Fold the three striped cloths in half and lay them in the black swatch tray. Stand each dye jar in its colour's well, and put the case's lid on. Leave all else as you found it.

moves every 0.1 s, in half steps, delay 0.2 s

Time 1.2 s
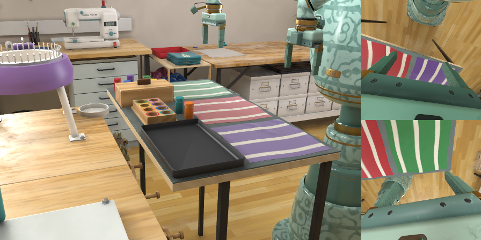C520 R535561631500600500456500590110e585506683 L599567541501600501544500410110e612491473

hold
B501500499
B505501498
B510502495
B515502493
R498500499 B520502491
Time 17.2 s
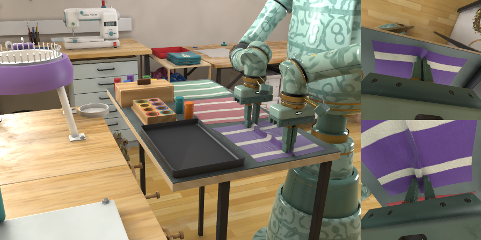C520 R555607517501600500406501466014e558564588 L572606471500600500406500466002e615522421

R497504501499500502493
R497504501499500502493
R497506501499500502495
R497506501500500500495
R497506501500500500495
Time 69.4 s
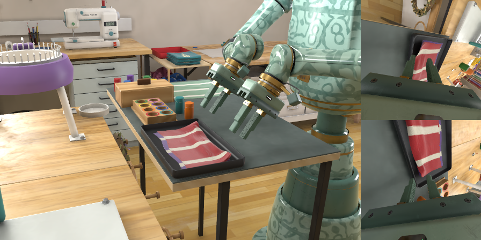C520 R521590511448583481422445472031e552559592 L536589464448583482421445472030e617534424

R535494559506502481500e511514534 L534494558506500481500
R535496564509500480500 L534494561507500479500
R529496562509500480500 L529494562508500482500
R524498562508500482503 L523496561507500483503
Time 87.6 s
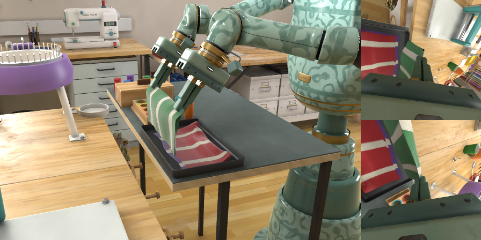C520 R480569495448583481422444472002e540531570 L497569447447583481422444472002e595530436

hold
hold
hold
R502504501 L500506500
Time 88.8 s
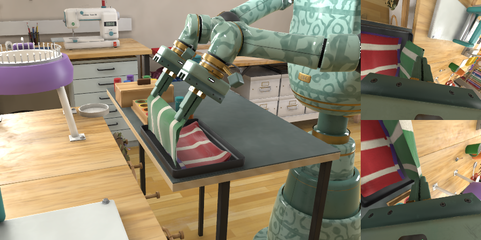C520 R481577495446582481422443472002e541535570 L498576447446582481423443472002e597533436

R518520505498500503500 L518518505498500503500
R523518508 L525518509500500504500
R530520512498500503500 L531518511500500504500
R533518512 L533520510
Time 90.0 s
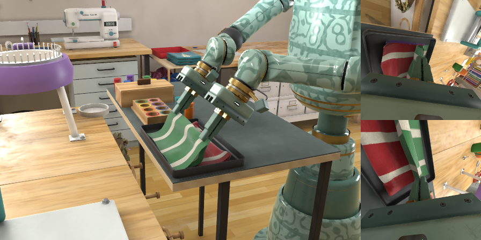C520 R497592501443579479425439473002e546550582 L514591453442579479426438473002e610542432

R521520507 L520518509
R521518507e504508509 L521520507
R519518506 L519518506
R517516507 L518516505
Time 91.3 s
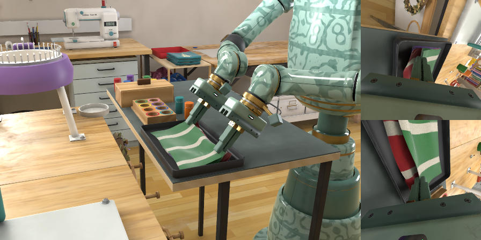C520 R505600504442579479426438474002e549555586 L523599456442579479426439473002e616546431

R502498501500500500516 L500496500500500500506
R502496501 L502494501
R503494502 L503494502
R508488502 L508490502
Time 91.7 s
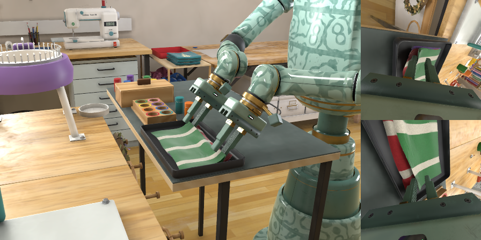C520 R506600504442579479426438474020e549555586 L522599456442579479426439473020e616546431

R511482504 L511482504
R517476507 L517474507
R520470509500500500504 L521470507500500500504
R525464509502500497500 L526464508502500497500
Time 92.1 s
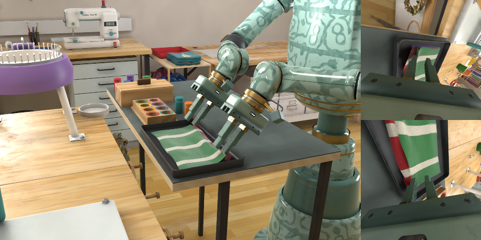C520 R507597504442579479426438474020e549555587 L524596457442579479426439473020e618545430

R525462509503500495500 L526464508503500495500
R516476504 L516476504500500496500
R505492503501500498500 L505492503
hold
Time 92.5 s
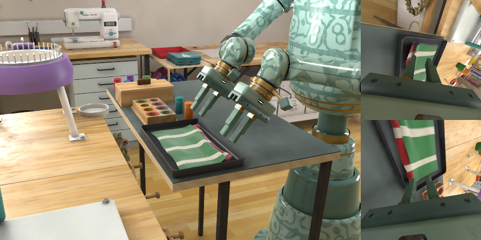C520 R512589506444580480425440473024e550556588 L530589458444580480424441473024e619543427

R500500500
hold
hold
hold
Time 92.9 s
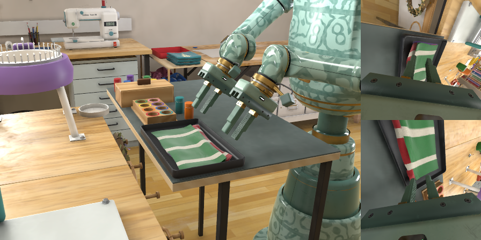C520 R512589506445581480424441473024e550556588 L530588458444581480424441473024e619543427

R503496502497506498500 L510492503502500497500
R509490505494514494500 L519486504503500495500
R513486505491518492500 L525482505502500492500
R515484506489520491503 L531480506502500492500
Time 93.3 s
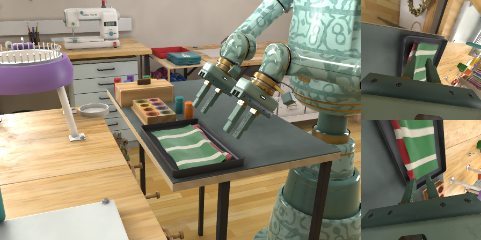C520 R513588507445581481422442478024e551557587 L531587459446582481423443472024e620542427

R517484507487522490500 L534478508503500490500
R517484507485524489500e512512495 L537478507504500489500
R517486507484528488500 L540478507504500489500
R517484507484528488503 L543478506504500489500
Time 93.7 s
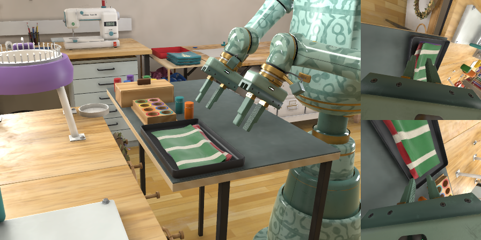C520 R517585508448583482415447497027e554559587 L539582460452586483419449471024e621539424

R517486507485528489500 L543478506505500487500
R517488507485530489500 L543480509505500487500
R517492507485530489500 L540482507504500489500
R515494506487528490503 L539486504504500489500
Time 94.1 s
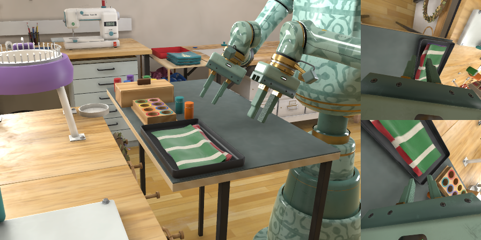C520 R520583509451585482413454519030e557562585 L547578462459590486415456470024e623536422

R515498506487526490500 L539488504504500489500
R512500507487528490500 L539490504504500489500
R512500507487530490500 L541492505502500488500
R512502507487530490504 L542492503502500488500
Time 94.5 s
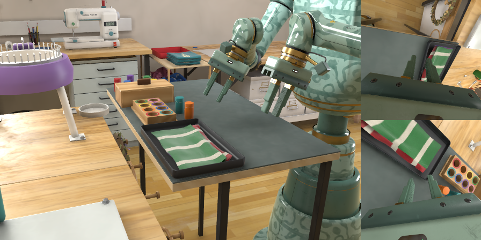C520 R523582511455588484417465544033e566567581 L557575463467594489412465468024e626531419

R515502506487530490500e528510488 L543492501504498489500
R515502506487532490500 L545492502504500489500
R512502507487532490500 L544492500504500489500
R512504507487532490504 L543492501504500489500
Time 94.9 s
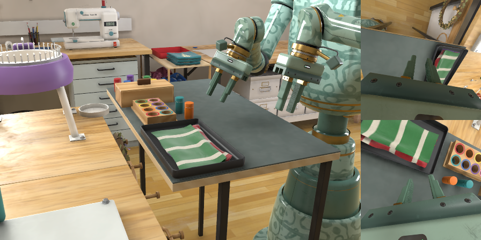C520 R526582512458589485428477566037e572569578 L566573463475597491409474468024e630527416

R510504506489532491500 L543494501504500489500
R511504504489530491500e517504491 L541494500504500489500
R511504504489528491500e504502500 L537494500503500490500
R509504505489526491500e503502502 L534494501503500490500
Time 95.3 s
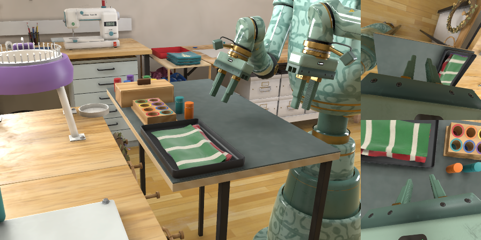C520 R529583513461591487445488583041e578571575 L576572463484598494407483467024e634524414

R509504505491524492500e508502498 L532496500502500492500
R509504505492520493503e505502499 L528496500502500492500
R508502502494516494500e502500501 L523498499
R503502502496512495500e499500502 L516498500502500497500
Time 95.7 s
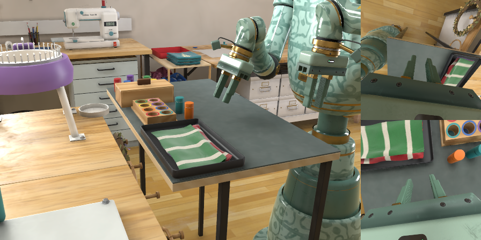C520 R531584514464592487461497592044e579571575 L582571463490599496406489467024e638521413

R502502501497508498500 L509500500
L504500500
hold
L500498500
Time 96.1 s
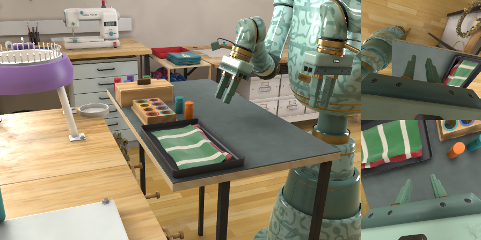C520 R531585514464593487467500594044e579571576 L585571463491600497406491467024e640520413

hold
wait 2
Re491498504
Re477496512
Re469494517
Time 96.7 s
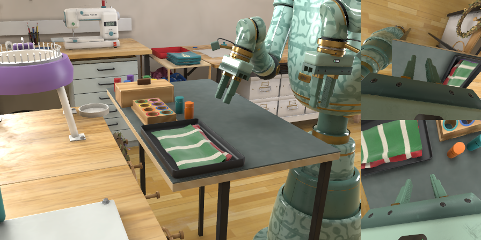C520 R531585514464593487467500594044e579571576 L585571463491600497406491467024e640520413

hold
R502500501
hold
hold
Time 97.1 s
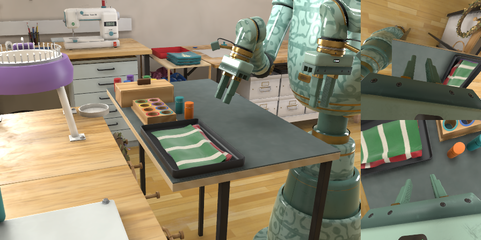C520 R531585514464593487467500594044e575571578 L585571463491600497406491467024e640520413

hold
B501498500
B505489500
B511475500
B517463500
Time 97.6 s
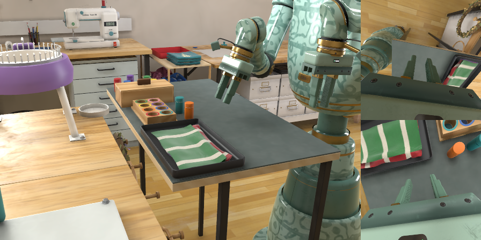C520 R531585515464593488467500594044e574571580 L584571464491600498406491467024e639520414

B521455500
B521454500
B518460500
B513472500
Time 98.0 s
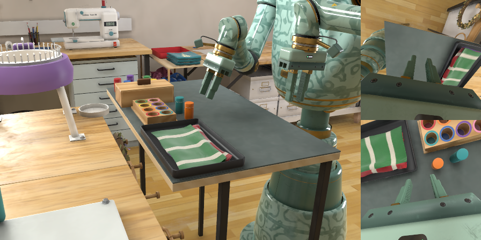C520 R516585531465593487467500594044e560571594 L569571479491600497406491467024e625520429

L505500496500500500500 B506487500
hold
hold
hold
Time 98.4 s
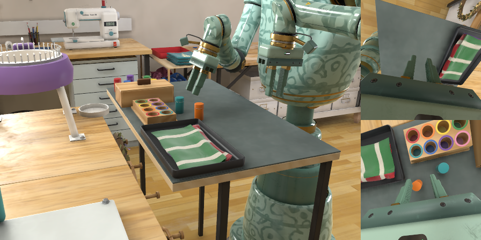C520 R510585536465593487467500594044e554571600 L563571485492600497406491467024e619520435

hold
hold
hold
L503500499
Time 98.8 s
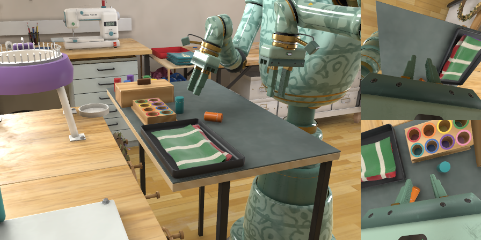C520 R510585536465593487467500594044e554571600 L563571485492600497406491467024e619520435

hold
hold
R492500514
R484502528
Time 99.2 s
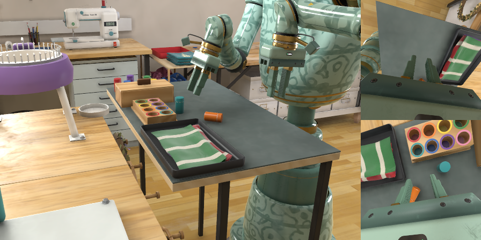C520 R510585536464593487467500594044e554571600 L564571485491600497406491467024e619520435

R478506538
R473508542
R474510541
R476510537
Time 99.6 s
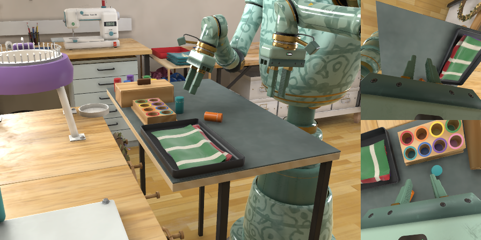C520 R506586544464593487467500594044e552572606 L564571485491600497406491467024e619520435

R480512530e486500533
R485512522e484498528
R489514512
R493518505
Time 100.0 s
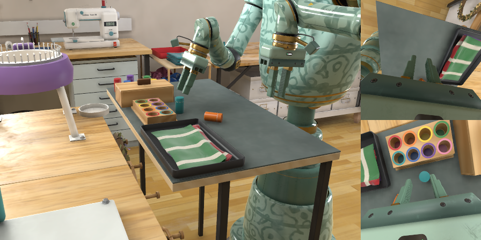C520 R502588550464593487467500594044e550572612 L564571485491600497406491467024e619520434

R495520501
R496522500
R496524500
R496524500
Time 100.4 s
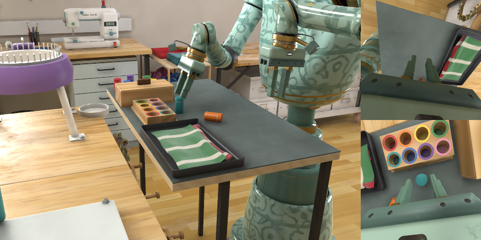C520 R500593551464593487467500594044e548572616 L564571485491600497406491467024e619520434

R497520501
R498514499
hold
R500502500
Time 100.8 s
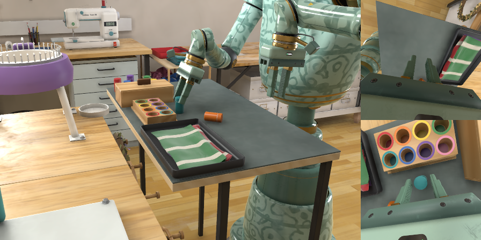C520 R499598551464593487467500594044e548572618 L564571485491600497406491467024e619520434

hold
hold
R500498500501500498496
hold
R501498498500500500496
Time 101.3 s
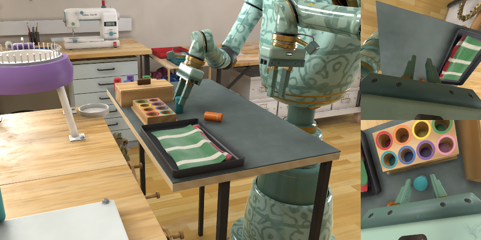C520 R499598551464593487467500594044e548572618 L564571485491600497406491467024e619520435

hold
hold
R502500501500500500496
hold
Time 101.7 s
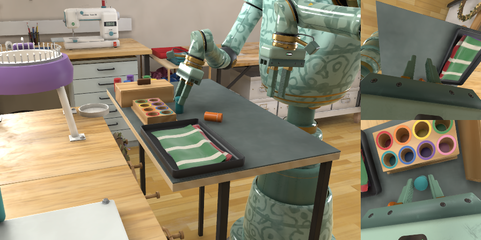C520 R499598550465593488467500594036e548572618 L564571485491600497406491467024e619520435

R500500500500500500496
hold
R500498500500500500496
hold
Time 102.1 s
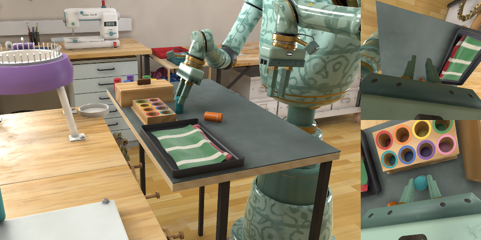C520 R499598550465593488467500594029e548572618 L564571485491600497406491467024e619520435

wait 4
R500488500
R500476500
R499468497
R499466497
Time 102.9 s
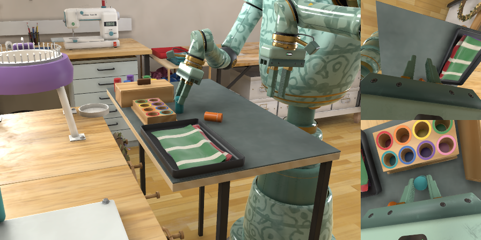C520 R499596550465593488467500594029e548572617 L564571485491600497406491467024e619520434

R498468496
R497472494
R494478487
R491482479e486486480
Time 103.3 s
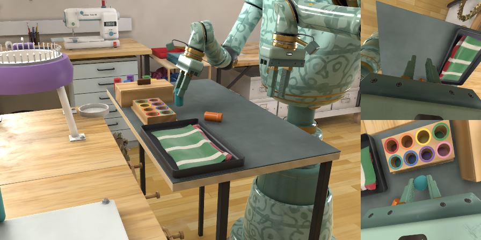C520 R498589549465593487467500594029e548571612 L564571485491600497406491467024e619520434

R486484469
R482488462
R481490461
R481492464
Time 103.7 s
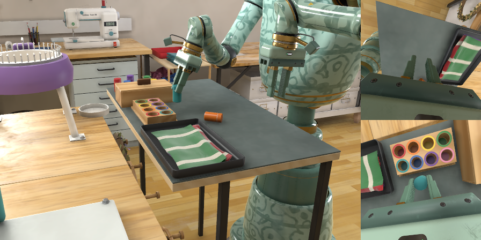C520 R496586544465593488467500594029e544567606 L564571485491600497406491467024e619520435

R484498468499498502500
R486502471
R487504474
R489506475
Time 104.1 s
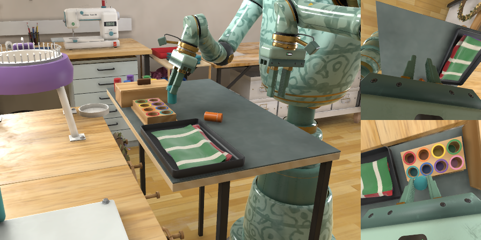C520 R492585536465593488466500594029e540563601 L564571485491600497406491467024e619520435

R490508478
R490506481
R493506484
R495506488
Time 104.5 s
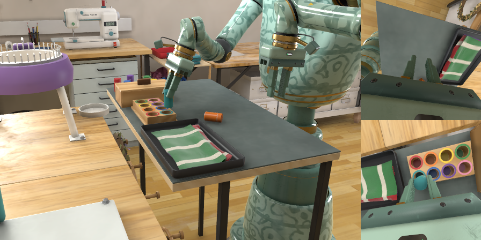C520 R489587531465593488466500594029e538560598 L564571485491600497406491467024e619520435

hold
hold
hold
R500500500
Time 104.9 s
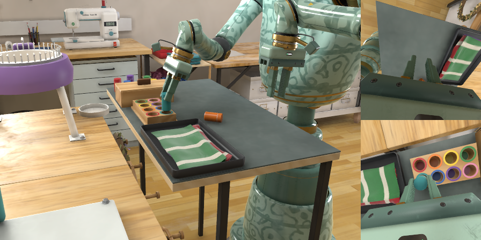C520 R488588529465593487466500594029e538559597 L564571485491600497406491467024e619520435

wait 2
R502502501
R502506501
R499512502
R499512502
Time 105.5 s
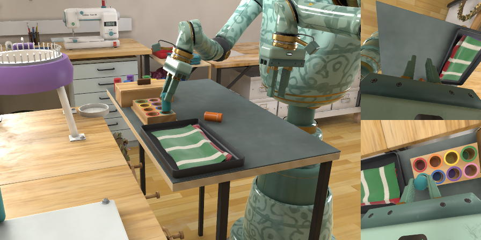C520 R488589529465593487466500594029e538559597 L564571485491600497406491467024e619520435

R500510500
R502508501
hold
R500500500
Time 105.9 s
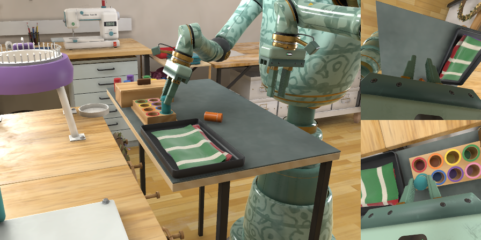C520 R488591529465593487466500594029e538560598 L564571485491600497406491467024e619520435

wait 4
R502498501
hold
R502498501
hold
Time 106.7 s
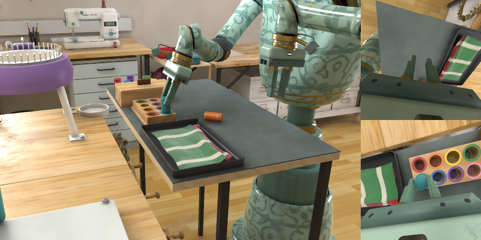C520 R488591529465593487466500594029e538560598 L564571485491600497406491467024e619520435

hold
R500504500
R500510500
R500514500
R502516501
R502514501
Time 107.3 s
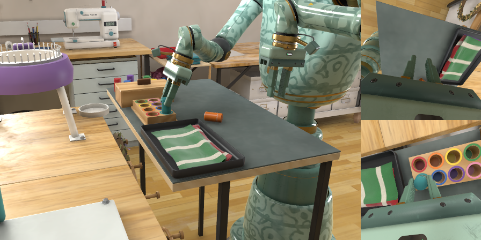C520 R488593529465593487466500594029e538560598 L564571485491600497406491467024e619520435

R499512502
hold
hold
R502498501
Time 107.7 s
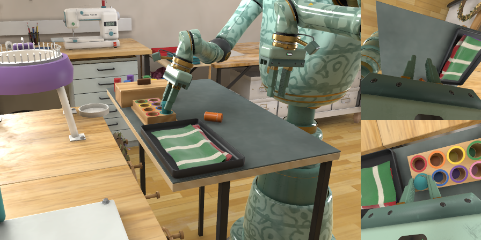C520 R488596529465593487466500594029e538560599 L564571485491600497406491467024e619520435

hold
R502500501500500500510
R500500500500500500508
R500500500
hold
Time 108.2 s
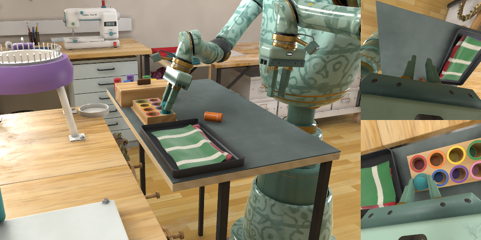C520 R488596529465593487466500594039e538560599 L564571485491600497406491467024e619520435

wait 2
R502496501
R502486501
R503476502
R505464503e496496495
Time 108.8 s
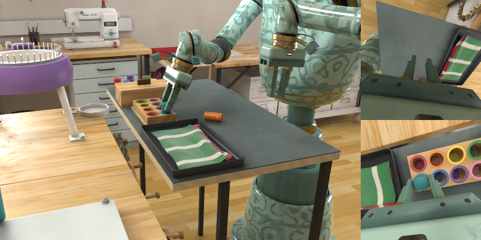C520 R488596529465593487466500594037e538560599 L564571485491600497406491467024e619520435

R508458502e497496494
R503470502
hold
hold
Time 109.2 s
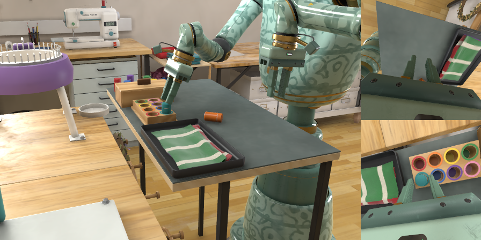C520 R489588529465593487466500594037e538560598 L564571485491600497406491467024e619520435

hold
R502490517500498500500 L501500507505494503500
R503480534500496500500 L500502516508490507503
R502476549500494500500 L499504522510486510500
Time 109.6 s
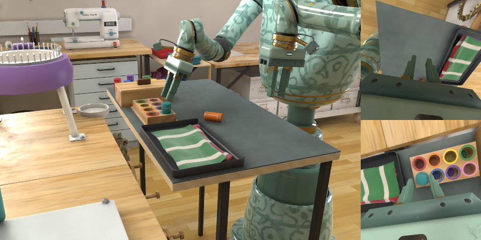C520 R489587530465593487466500594037e538560598 L564571485491600499407491465024e619520434

R501476556500492500500 L496504519509488508500
R500484537
L499500502
R499500502
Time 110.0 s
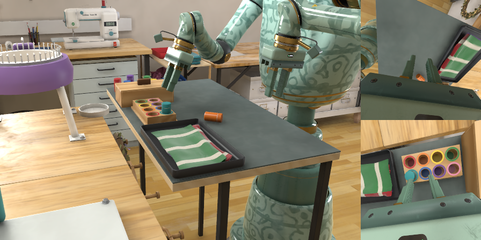C520 R489582540465592485461501592037e539563605 L563572489486599503410488457027e621521435

hold
R500498504 L501500503
R500496525500496500500 L492506509503496502500
R498492547500490500500 L483514518506490506503
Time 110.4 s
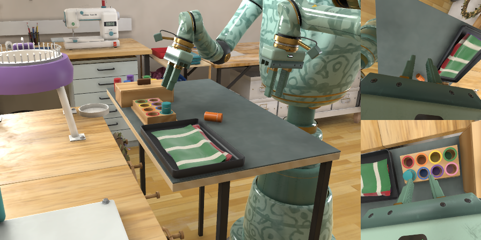C520 R489582540465593485461500592037e539563605 L563572489486599503410488457027e621521435

R495490566503486499500e496510555 L477518528509486508500
R491490580503486499500 L474520534513486510505
R490490586500484500500 L471524534514484512500
R491490589500482500500 L470526536514482512500
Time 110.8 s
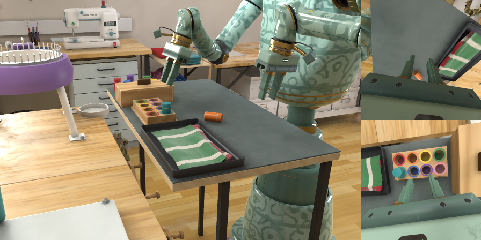C520 R488580554467593483453500588037e539566616 L558576494480598509415487449032e618526436

R489492584501484498500 L474524538514482512500
R486496577501486498503 L476520537514482512504
R485500570500488500500 L480520535514482512500
R485500563502488501500 L486518533514482512500
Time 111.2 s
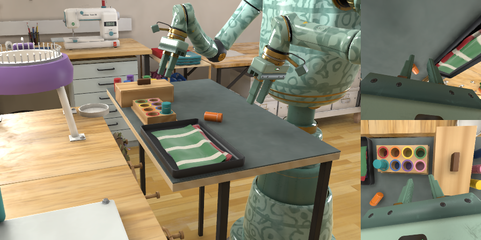C520 R485578572470593478443500582038e539566632 L552581502470594515425486436036e616533439

R485500558503490499500e506496542 L487516534514482512500
R484502556501490498500e509496537 L489516535514482512504
R484504556500490500500e510496538 L490516533514482512500
R485502554500490500500e510496535 L492514534514482512500
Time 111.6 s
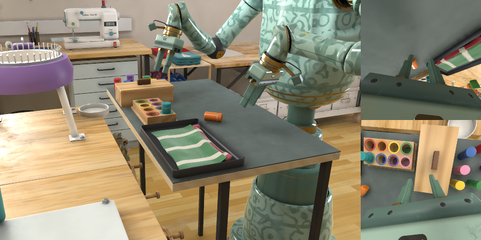C520 R482578585472593476436500577040e540565642 L549586509459589520436487425040e617540442

R486504549500492500500 L492514534515482511500
R485504547500494500500 L491514532515482511504
R488504541500492500500 L489514528512484511500
R490504538502492501500 L490514526510486510500
